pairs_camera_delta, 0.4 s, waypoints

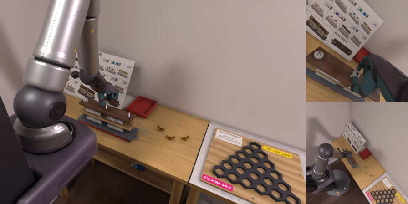R -218 10 950, -8 82 56, 41 -49 77, 10, tips 18 29 107, 18 62 108, 6 45 62, -10 42 56, -22 42 51. Base. Camera 700, 8 -83 -56

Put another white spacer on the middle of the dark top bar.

position x=-3 y=+10 z=+7 rotation rx=-0.1 ry=+0.1 rz=+0.1 grip=-10 thumb thumb_x=-2 thumb_y=+2 thumb_z=-2 index index_x=+1 index_y=-5 index_z=-3 middle middle_x=+0 middle_y=+0 middle_z=+0 ring ring_x=+0 ring_y=+0 ring_z=+0 little little_x=+0 little_y=+0 little_z=+0 | base forward=+0 left=+0 turn_left=+0.1
